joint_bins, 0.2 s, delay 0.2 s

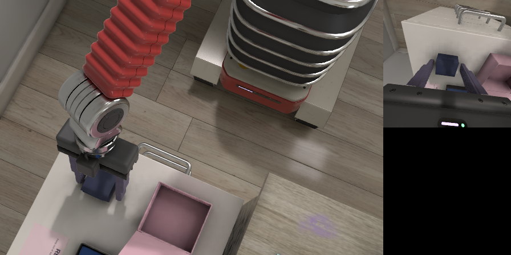R joints 18 61 64 10 36 -25, 799 -218 23, 34 0 -94, -1 100 0, 74. Camera 821 -17 883, -22 -10 -97, -40 92 0

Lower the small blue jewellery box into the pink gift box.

128 128 128 128 128 128 139
